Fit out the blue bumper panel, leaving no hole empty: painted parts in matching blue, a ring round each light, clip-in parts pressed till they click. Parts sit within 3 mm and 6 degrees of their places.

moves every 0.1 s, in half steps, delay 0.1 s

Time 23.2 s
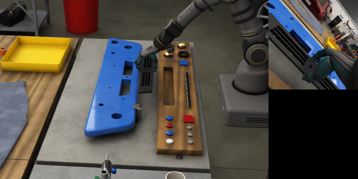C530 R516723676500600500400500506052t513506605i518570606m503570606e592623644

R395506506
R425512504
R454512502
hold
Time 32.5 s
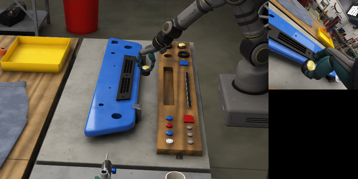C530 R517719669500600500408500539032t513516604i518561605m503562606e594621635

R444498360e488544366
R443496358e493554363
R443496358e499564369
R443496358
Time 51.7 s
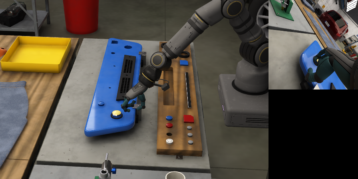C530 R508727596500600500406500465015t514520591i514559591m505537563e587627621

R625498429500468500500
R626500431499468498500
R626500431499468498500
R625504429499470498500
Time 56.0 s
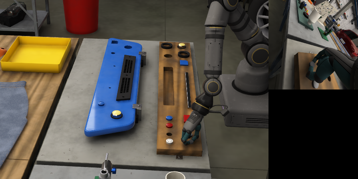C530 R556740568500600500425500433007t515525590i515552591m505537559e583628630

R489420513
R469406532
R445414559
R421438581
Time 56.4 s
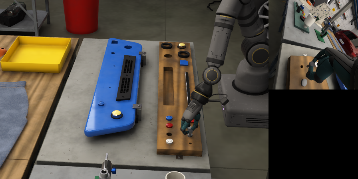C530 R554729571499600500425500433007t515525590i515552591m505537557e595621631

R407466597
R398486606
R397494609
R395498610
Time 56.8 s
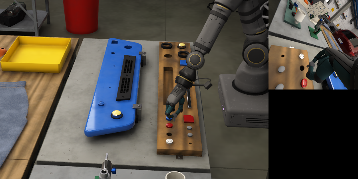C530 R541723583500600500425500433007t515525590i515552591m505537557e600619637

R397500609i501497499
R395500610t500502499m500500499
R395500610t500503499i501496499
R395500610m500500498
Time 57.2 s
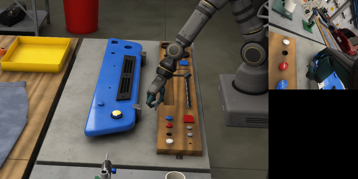C530 R525722600500600500426500433007t515525590i515552591m505537557e593622646

R397500609e453536532
R397500609i500496498m500500498
R403502603
R413504592
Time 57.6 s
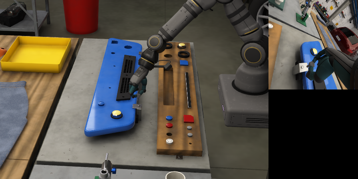C530 R506722619500600500426500433006t515525590i515551592m505537555e586628652

R431508575
R451512553
R470512534
R485508515500500500500
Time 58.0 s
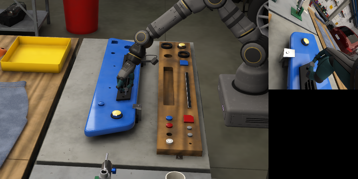C530 R496724630500600500426500433006t515525590i515551592m505537554e579634656

Rt500502499i501497499
Rm500500501
Rm500500502
Ri500497499
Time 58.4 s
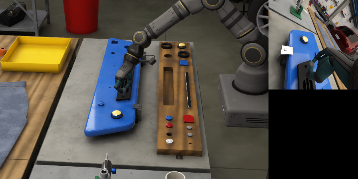C530 R494725632500600500426500433006t515525590i515551592m505537555e578636657

R499500503m500500502
hold
R498502501
R498504496
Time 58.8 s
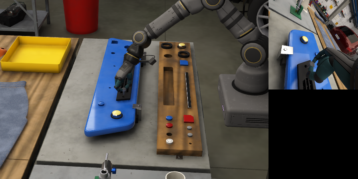C530 R494725632500600500425500433006t515525590i515551592m505537557e578636657

R497510495
R497514495
R497518499
R498522501
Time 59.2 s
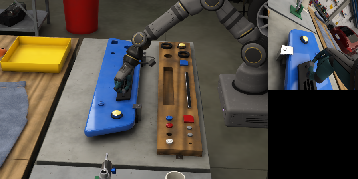C530 R494726631500600500426500433006t515525590i515551592m505537557e577637657

R501526502
R501528502
R502522499
R500514500
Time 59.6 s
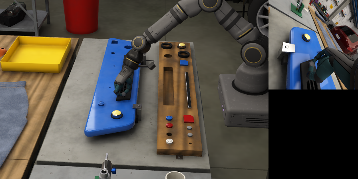C530 R494730631500600500425500433006t515525590i515551592m505537557e576639658

hold
hold
hold
Rt500501500i501498499
R500498500t500500501i500500501
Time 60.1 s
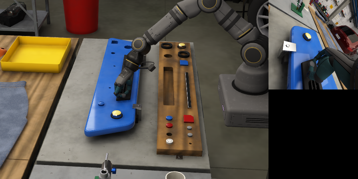C530 R494731631500600500425500433006t515525590i515551592m505537557e575640658

R500496500t500499500i500501500
R500494500t500498500i500502500
R500486500t500497500i500502500
R499476498t499497500i499503500
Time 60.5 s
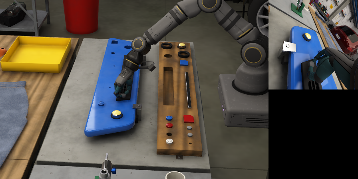C530 R494731631500600500425500433008t514524591i515553592m505537557e575639658

R492476493t500498500i499504500m500500501
R486484487t500501500m500500503
R485494485t500501500m500500504
R486504487
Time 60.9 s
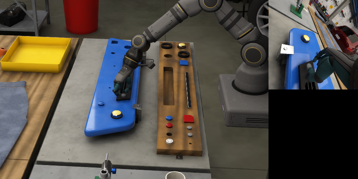C530 R493728630500600500426500433013t514521591i514556592m505537558e576638656

R491514491m500500502
R495524496
R499532498m500500501
R500536500
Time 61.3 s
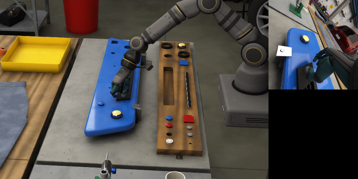C530 R491729628500600500425500433012t514522590i514557592m505537561e574640656

R499536498
R499530498
R496504497
R495480496
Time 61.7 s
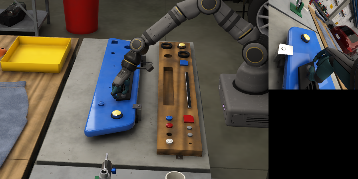C530 R492730629500600501425500433011t514524587i514557592m505537562e573640656

R495476496t501497505
R499478498t501498504
Rt500500501
Rt500501499
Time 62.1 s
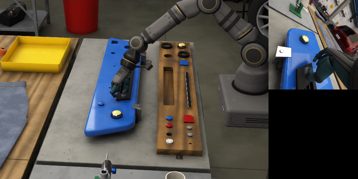C530 R491728628500600500425500433013t515521591i514557592m505537562e574639655

hold
hold
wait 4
R515494490t500498500i500502499
R531492477
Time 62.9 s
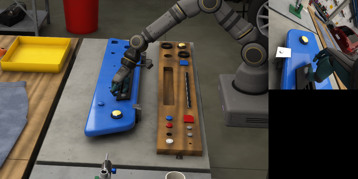C530 R492727628500600500425500433012t515522591i514557592m505537562e575639655

R555490459500504500500
R575494444500510500500
R596498429500522500500
R609500419500532500500
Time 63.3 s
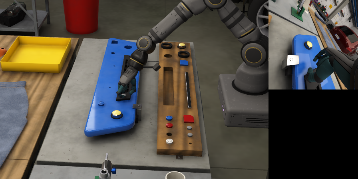C530 R500726622500600500424500435015t515520591i514559591m505537562e579634654

R617502413499540498500
R620502414499542498500
R620502414499544498500
R620502414500544500500
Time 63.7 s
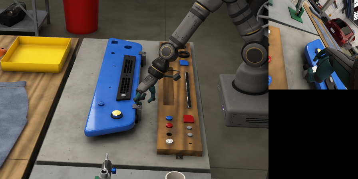C530 R518726608500600500412500453015t515520591i514559591m505537562e589625646

R620500414500544500500e574468413
R620500414500544500500
R621506416500544500500
R620514418501542497500
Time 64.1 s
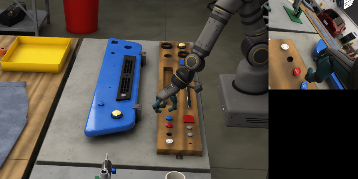C530 R534726595499600499404499472015t515520591i514559591m505537562e600619632

R608526427501536497500
R592534440501528497500
R563542457
R538542473
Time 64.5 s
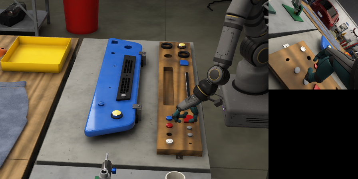C530 R553730582500600500400500494015t515520591i514559591m505537562e603619626

R517532489500504500500
hold
hold
hold
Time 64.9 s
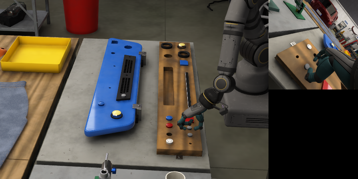C530 R557735580500600500400500497015t515520591i514559591m505537562e598621622

hold
R498506501
R500514500
R499526498499498498500
R500534500
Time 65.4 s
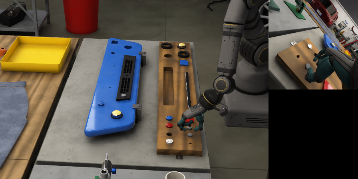C530 R557737580500600500400500497015t515520591i514559591m505537562e597622621

R498532501
R499522503
R498512501
hold
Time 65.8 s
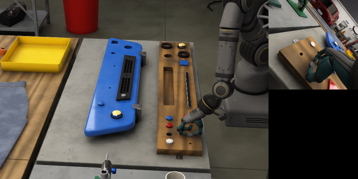C530 R557741580500600500400500496015t515520591i514559591m505537562e593625619

hold
hold
Rt500503500i500498501
Rt500505500i500496501
R501500502
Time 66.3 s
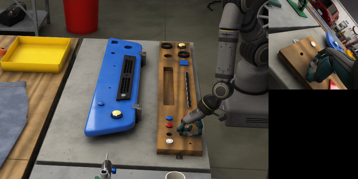C530 R557741580500600500400500496013t515521591i514558591m505537562e592625618

Ri501495500
Ri501495500
Rt500502500i501495500
Rt500498500i500499500
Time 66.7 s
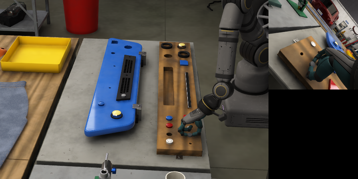C530 R557741580500600500400500496007t515525591i515553592m505537562e592625619

Rt500500499i500498499m500500499
R500498500t500502498i500497498m500500497
R500490500t500504498
R498476501t500502500i500498500m500500497
R499452503m500500497
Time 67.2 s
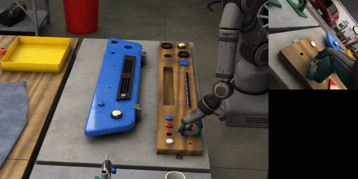C530 R557741580500600500400500496007t514525590i515552591m505537559e593625619

R496428509
R484410529t501503499i501497499m500500498
R466406556
R447426587
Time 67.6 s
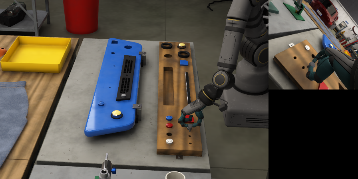C530 R556730582500600500400500496007t515525590i515552592m505537556e601620624

R434454610i500497499
R425478624t500504499i500496499
R422492630m500500499
R421498633i501496498
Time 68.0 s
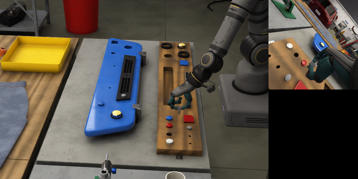C530 R547723595501600500400500496006t515525590i515551592m505537556e612616631

R421500633m500501499
R421500633501502502500
R421500633
R423500632
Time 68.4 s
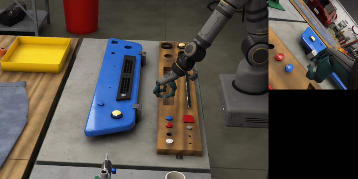C530 R533722618500600500400500496007t515525590i515551592m505538555e609616635

R423500632
R421500633
R421498633
R421498633
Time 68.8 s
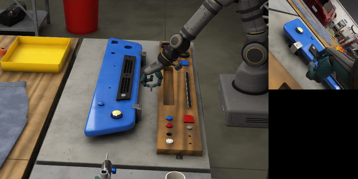C530 R521723639500600500400500497007t515525590i515551592m505538555e601618642

R421498633
R421498633
R424500629
R430502619
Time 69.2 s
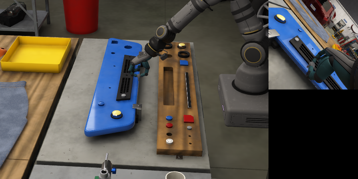C530 R508723659500600500400500497007t515525591i515551592m505538555e593623651

R441506602
R454508576
R469512553
R483510527
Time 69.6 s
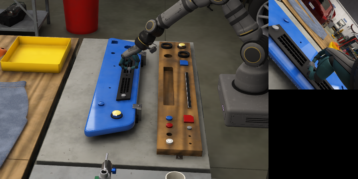C530 R500723674500600500400500497007t515525590i515551592m505538555e585630658

hold
R497502504
hold
hold
R499502498
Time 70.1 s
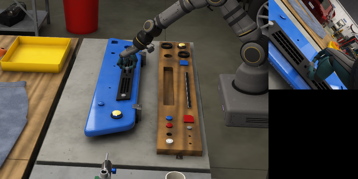C530 R497725677500600500400500497007t515525590i515551592m505538555e583632659

R498506496
R497512495
R498516496
R499520498
R500524500
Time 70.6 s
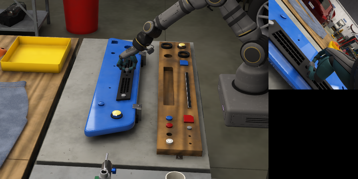C530 R497726677500600500400500497007t515525591i515551592m505538555e583633660

R500528500
R500526500
R500518500
R500510500
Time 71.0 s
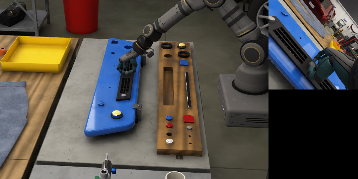C530 R497730677500600500400500497007t515525590i515551592m505538555e582635662

hold
hold
Rt500503499i500497499m500500499
R500498500t500501500i500499500m500500499
